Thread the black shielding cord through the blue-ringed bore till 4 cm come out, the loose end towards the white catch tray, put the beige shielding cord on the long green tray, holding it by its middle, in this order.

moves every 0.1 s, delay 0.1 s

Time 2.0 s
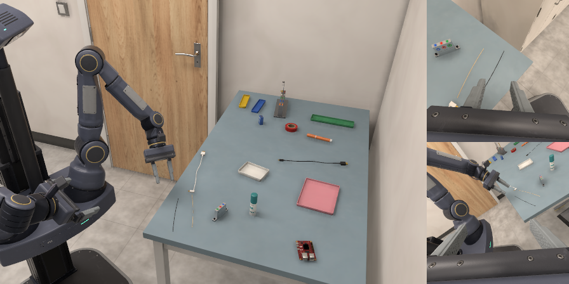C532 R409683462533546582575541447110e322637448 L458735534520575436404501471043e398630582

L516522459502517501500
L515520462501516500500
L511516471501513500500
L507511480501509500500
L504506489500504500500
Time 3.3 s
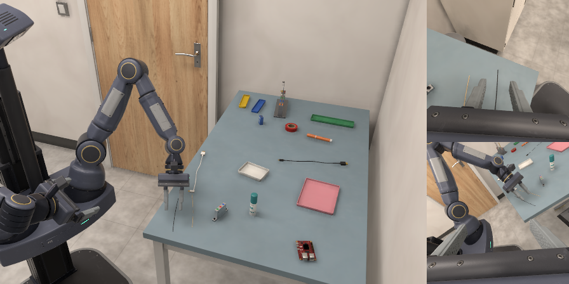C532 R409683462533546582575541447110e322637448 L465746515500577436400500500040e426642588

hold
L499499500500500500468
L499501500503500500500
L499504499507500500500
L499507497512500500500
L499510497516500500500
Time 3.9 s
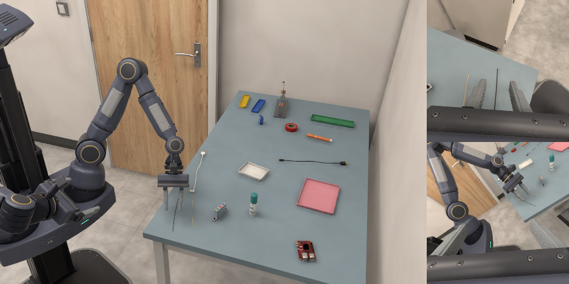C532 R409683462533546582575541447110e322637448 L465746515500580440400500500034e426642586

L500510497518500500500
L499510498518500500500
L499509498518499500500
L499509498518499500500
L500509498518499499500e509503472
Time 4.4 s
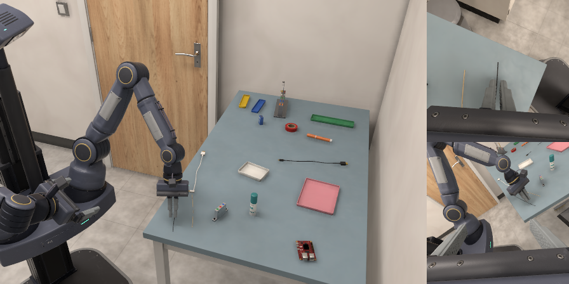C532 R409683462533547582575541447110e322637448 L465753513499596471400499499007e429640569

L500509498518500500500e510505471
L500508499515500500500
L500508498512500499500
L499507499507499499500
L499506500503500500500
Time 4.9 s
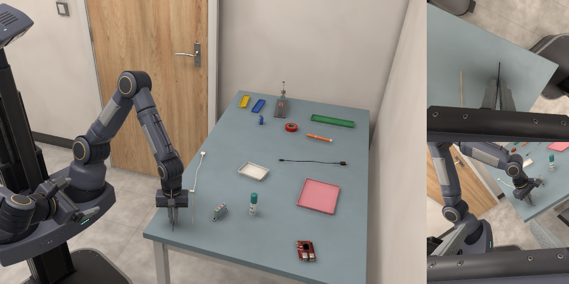C532 R409683462533546582575541447110e322637448 L465757512500600497400500499007e433643558

L499505501
L499504501
hold
hold
L499500500500500500497
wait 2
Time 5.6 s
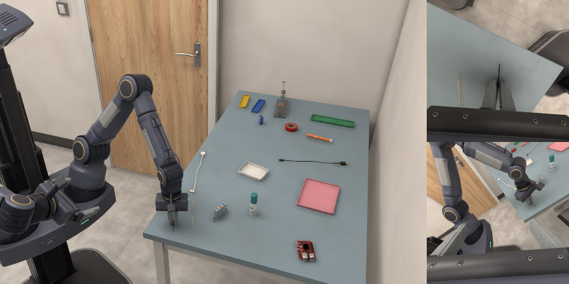C532 R409683462533546582575541447110e322637448 L465760512500600500400500499006e434644555

hold
hold
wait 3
L501496502500498500500
L503492503500496500500
L507488506500493500500
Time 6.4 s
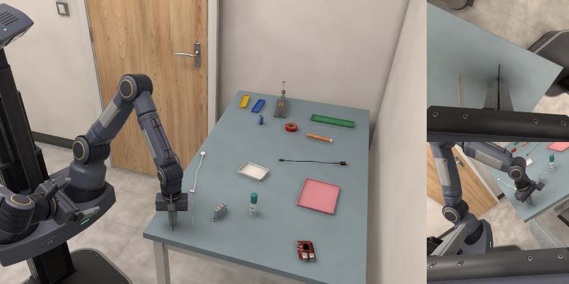C532 R409684462533546582575541447110e322637448 L466759512500600500400500497001e433643556

L512486509500490500500
L516488513500486500500
L520492516500483500500
L522494518500482500500
L522495517500482499500
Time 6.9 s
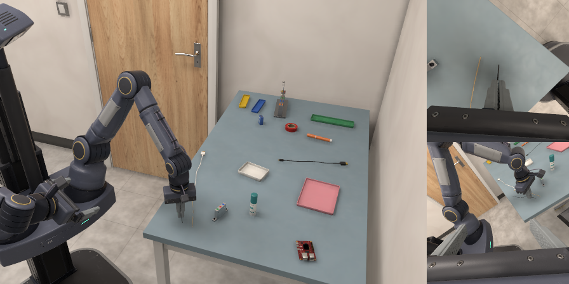C532 R409683462533546582575541447110e322637448 L474753518499600500404499473001e432642559

L523495518500482499500
L523495518500482500500
L523496518500482500500
L523496518500482500500
L523497517500482500500e508507503
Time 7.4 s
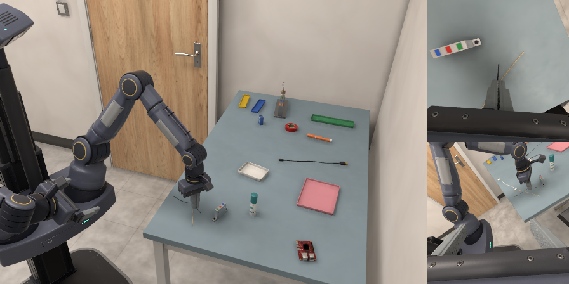C532 R409683462533546582575541447110e322637448 L487751528500600500419500442001e435644560

L522498516500484499500e509507503
L520500513500487499500
L518501510500491500500
L513502507500494500500
L508501504500496499500
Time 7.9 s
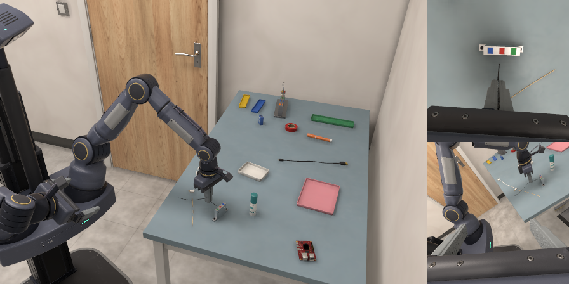C532 R409683462533546582575541447110e322637448 L499751535500600500435500424001e440648560

L503500502
hold
L500499500500500500500
hold
hold
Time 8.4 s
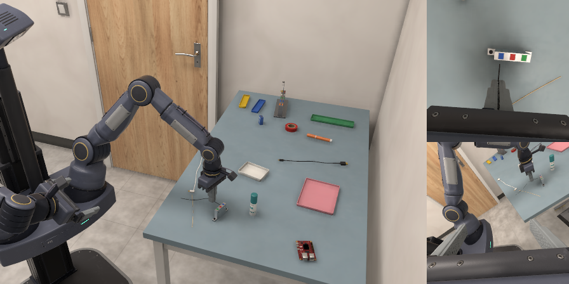C532 R409683462533546582575541447110e322637448 L500752536500600500437500422001e440648560

hold
L501499499
L502499497
L502499497
L502499497
L502499497
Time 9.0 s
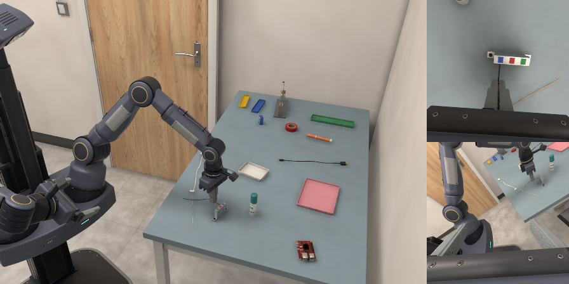C532 R409683462533546582575541447110e322637448 L502752534500600500437500422001e441649559

L503499497
L503499497
L504500496
L506500495
L507500495
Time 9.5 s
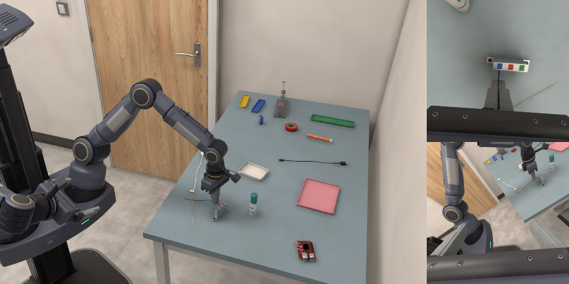C532 R409683462533546582575541447110e322637448 L504752532500600500437500422001e443651558

L505500495
L504499496
L504499497
L502499498
hold
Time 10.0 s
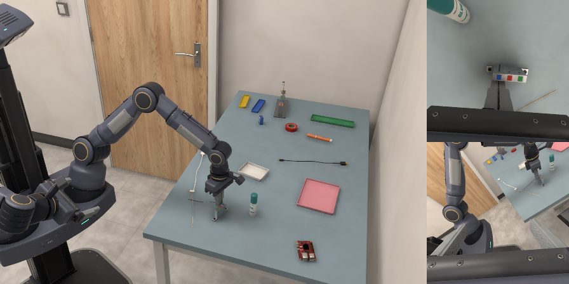C532 R409683462533546582575541447110e322637448 L507752530500600500437500422001e445653556

hold
hold
L499499501500500500508
hold
hold
hold
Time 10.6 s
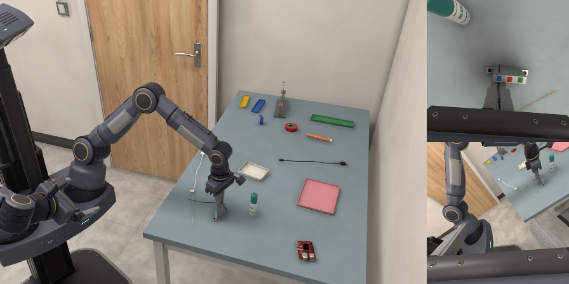C532 R409683462533546582575541447110e322637448 L507752530500600500437500422008e444653556

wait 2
L499496500
L499492500500499500500
L501488499
L504487497
L509491492
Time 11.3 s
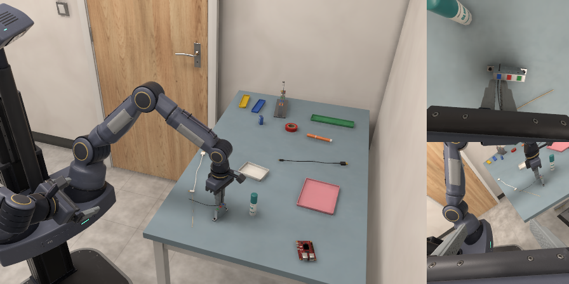C532 R409683462533546582575541447110e322637448 L508748530500600500438500421008e444652556

L514497488
L513502489
L510504492
L505508496500500500500
L501511499
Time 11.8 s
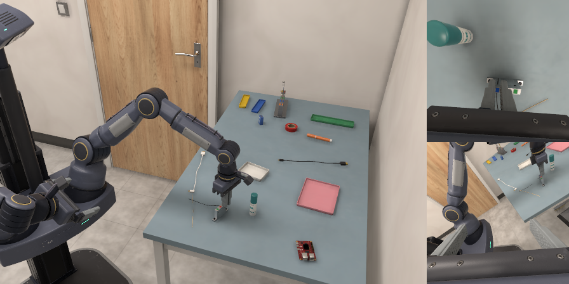C532 R410683462533546582574541447110e322637448 L514748525500600500438500422008e447657552

L499510500
L499507501
L499503501
hold
hold
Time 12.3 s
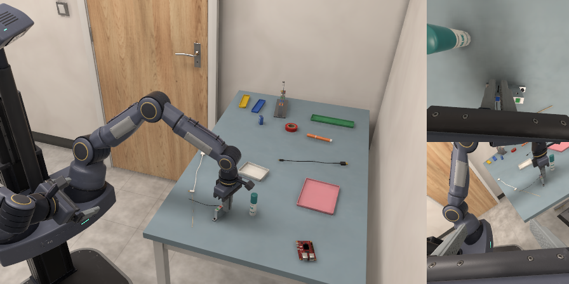C532 R409683462533546582575541447110e322637448 L514753525499600500438500422008e449659551

L499499500500500500497
hold
hold
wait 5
L501499499
L503500497
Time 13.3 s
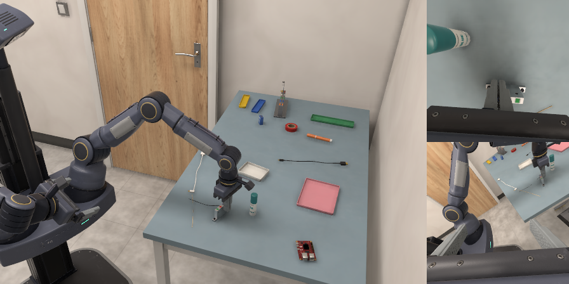C532 R409683462533546582575541447110e322637448 L514753525499600500438500422001e449659551

L505501495
L507501493
L508500492
L508500492
L506500495500500499500
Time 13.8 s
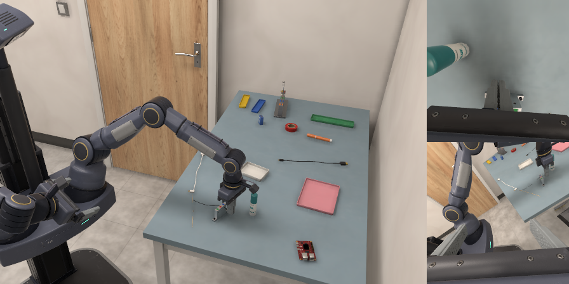C532 R410683462533546582575541447110e322637448 L518754521499600500438500422001e451663548

L504500497
L502499498
hold
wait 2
L499499501500500500513
hold
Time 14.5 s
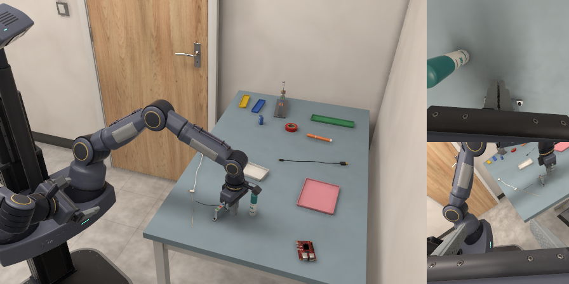C532 R409683462533546582575541447110e322637448 L520754520500600500438500422001e453665547

hold
L499499500
hold
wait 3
L500494500499500498500
L500489500497500496500
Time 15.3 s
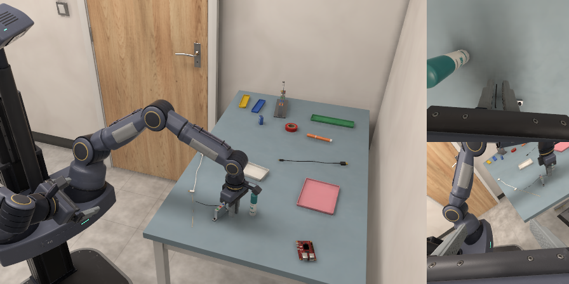C532 R410683462533546582575541447110e322637448 L520754520500600500438500422014e452664547

L499481500495499493500
L497477501493498491504e485476518
L492479506492497489500
L485486511491497487506
L478490514490497485500e466467520
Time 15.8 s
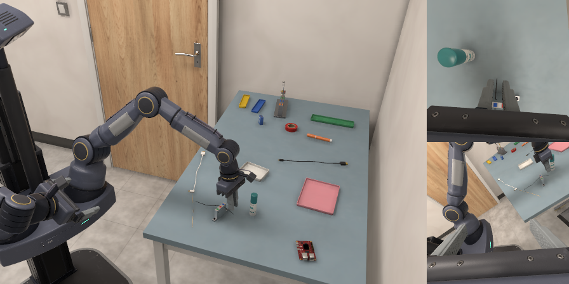C532 R409683462533546582575541447110e322637448 L518745521517598489441501419014e442650558

L473495517490498485508e464470517
L472499519490497486500e468476519
L474501519490497487500e475484525
L477507517490497487500
L480512514491498488500
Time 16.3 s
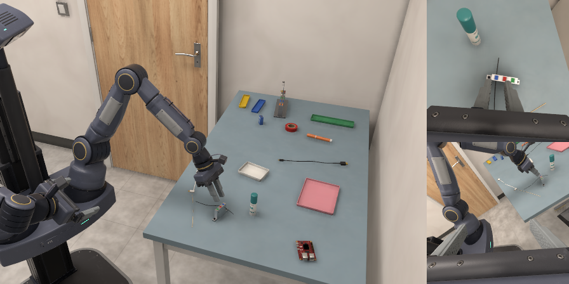C532 R409683462533546582575541447110e322637448 L506743529541588474445501416022e428639567

L485514510494498490500
L488515509495498492500
L491514506496499494500
L494510506496499495500
L495506503497500496500e507511519
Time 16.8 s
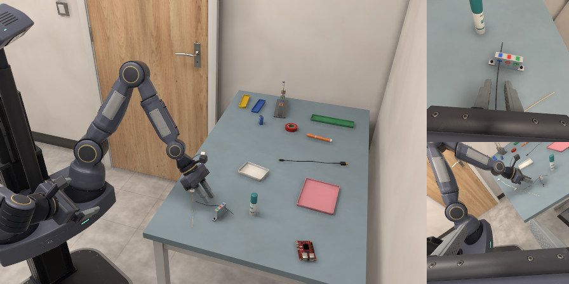C532 R409683462533546582575541447110e322637448 L498751535556575466448500414022e429643583

Le504506511
hold
hold
hold
L499503500500499500486
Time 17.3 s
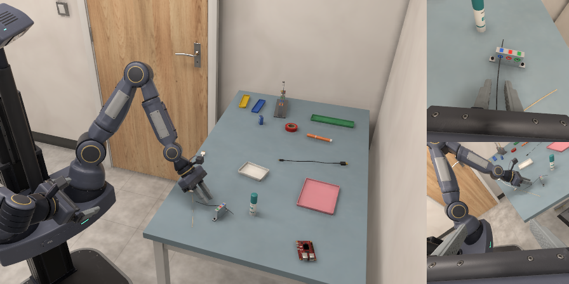C532 R409683462533546582575541447110e322637448 L497753536559573465448500414022e431646588

L499506500500498500500
L499509500
L500509500500499500500
L499507500
L499504500
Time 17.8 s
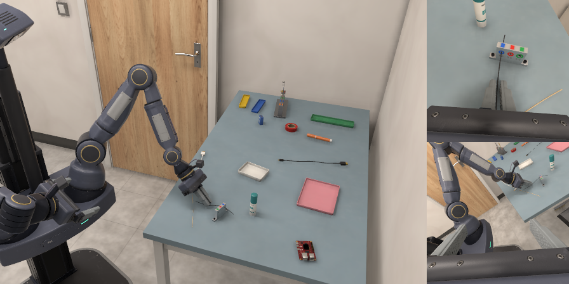C532 R410683462533546582575541447110e322637448 L497757536560573466450500413007e435649588

hold
L499500501
hold
hold
L499499500500500500497
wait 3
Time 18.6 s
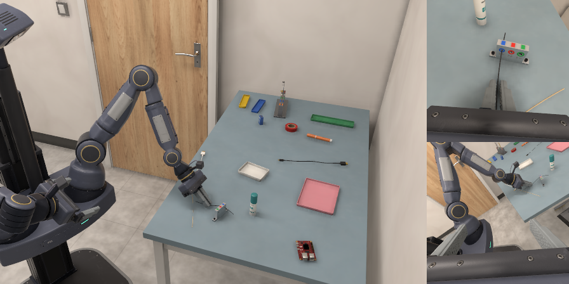C532 R409683462533546582575541447110e322637448 L497758536559573466450500413007e435649588

hold
hold
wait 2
L500498501500504500500
L501497502500508500500
L502496505499513500500
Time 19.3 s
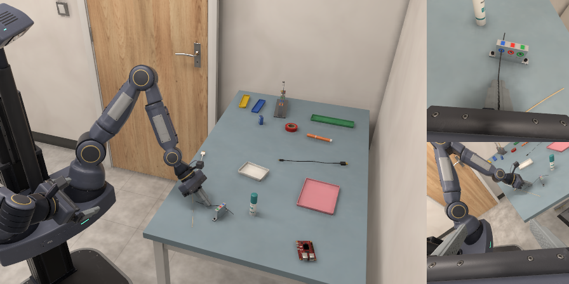C532 R409683462533546582575541447110e322637448 L498758536558573464447500415001e435650591

L502496506499517500500
L504496507500518500500
L505496506500518500500
L505496505500518499500
L505497506500519499500
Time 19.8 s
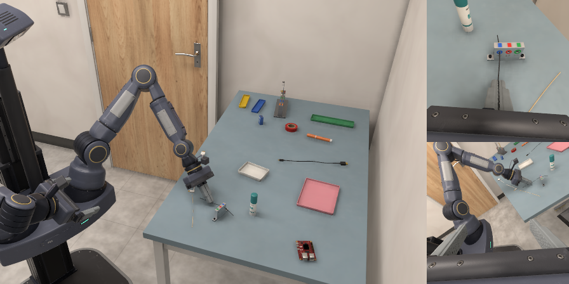C532 R409683462533546582575541447110e322637448 L500756539543573447423499436001e432662612

L505497505499519500500
L505498504499518500500
L505498503500518500500
L505499502500519500500e510530509
L506499502500519500500
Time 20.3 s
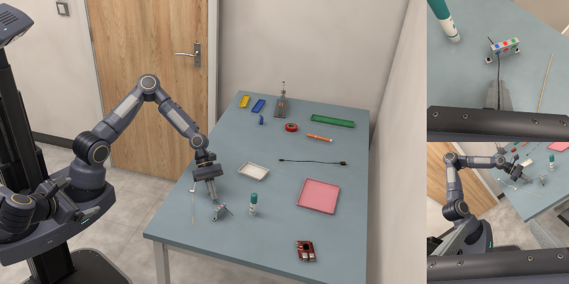C532 R410683462533547582575541447110e322637448 L503755542523573435406500467001e435679622

L506500503500518500500
L505499502500518500500
L505499500500519500500
L506500500500519500500
L506501499500519500500
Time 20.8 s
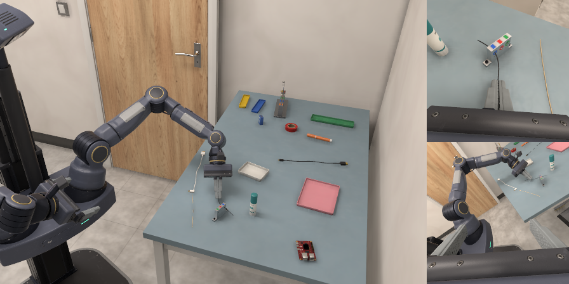C532 R410683462533547582575541447110e322637448 L507755543498573431400500502001e444691619

L506501499500518500500e521520482
L506500499500518500500e521521480
L506501499500518500500
L506502498500519499500
L505503497500518499500
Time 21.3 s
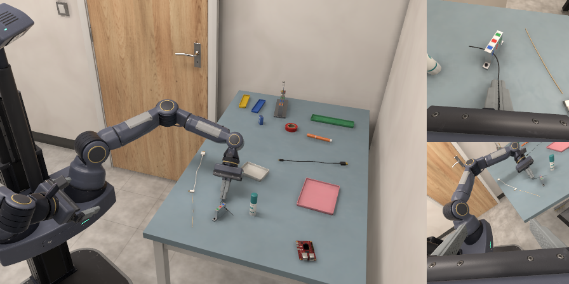C532 R410683462533547582575541447110e322637448 L511756542477572435406500533001e453699610

L504502497500517500500
L503502497501514500500
L503502498501511500500
L501500499
L499499499500502500500
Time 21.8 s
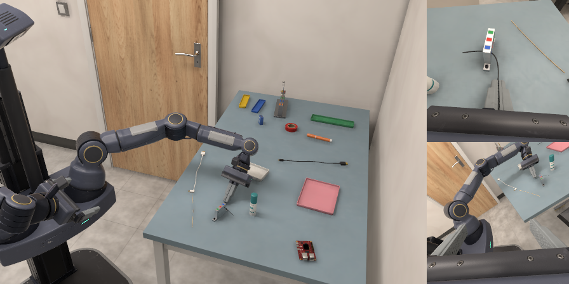C532 R410683462533547582574541447110e322637448 L514758541459572445420500560001e463705593

hold
L499499500
L499499500500500500511
hold
hold
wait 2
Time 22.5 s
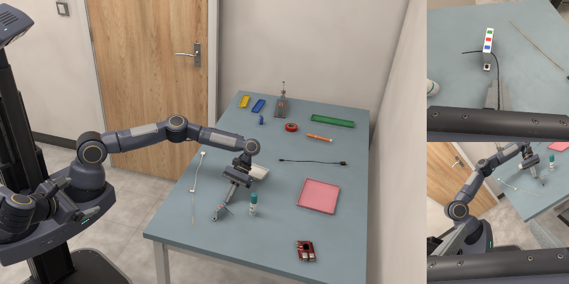C532 R410683462533547582575541447110e322637448 L514758541458572445420500560005e463706592

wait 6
L498499500
hold
hold
hold
L499494499500498499500
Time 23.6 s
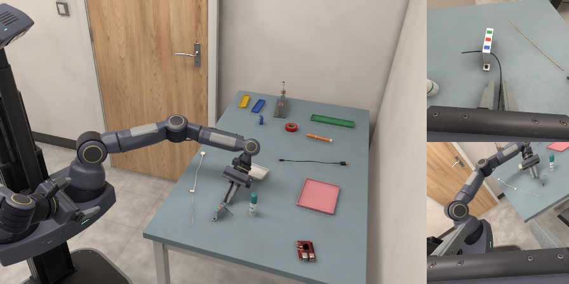C532 R410683462533547582575541447110e322637448 L513758541458572445420500560012e463706592

L499488499501495499497
L497481500501491499500
L494478499500489500500
L485478499500486500500e479478533
L475482499501484499500e471474540
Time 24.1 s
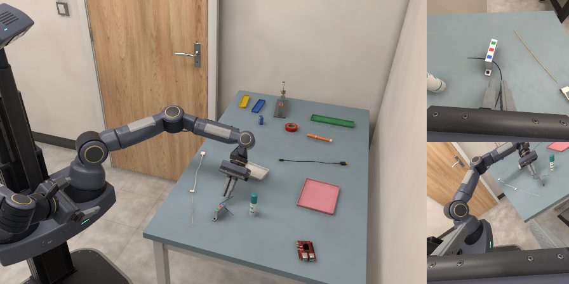C532 R410683462533546582575541447110e322637448 L511749540469573439411500545008e456696604

L465485500501483499500
L460488499500482500500
L459491500500482500500
L462494500501483500500
L466498500501483500500e464472515
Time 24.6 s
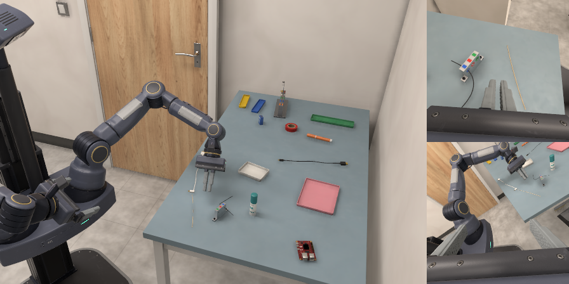C532 R409683462533546582575541447110e322637448 L491744540491575434401500514008e434677621

L471501500501485500500
L479503501500489499500
L486502500500492500500
L493500500
hold
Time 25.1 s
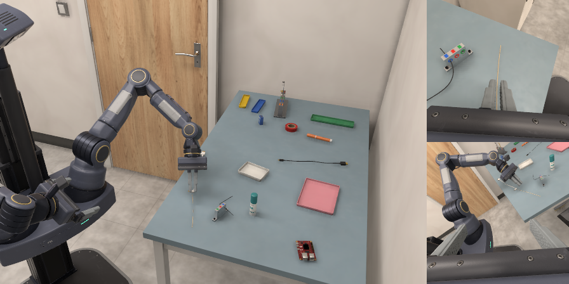C532 R409683462533546582575541447110e322637448 L481745540504576435400500494008e424669624

hold
L500504496
L500509491500500499500
L500515485
L500518481
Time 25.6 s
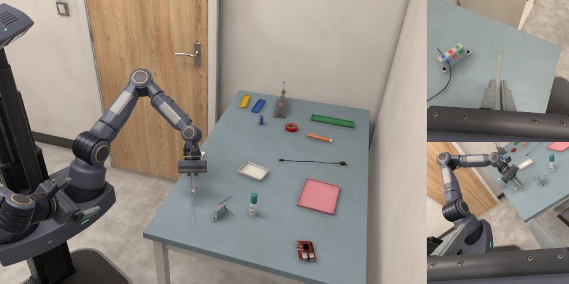C532 R410683462533547582575541447110e322637448 L482748538504576435400500495008e426670623

L500519481
L500517484
L499513489
L500508494e507509499
L499504497e504507501
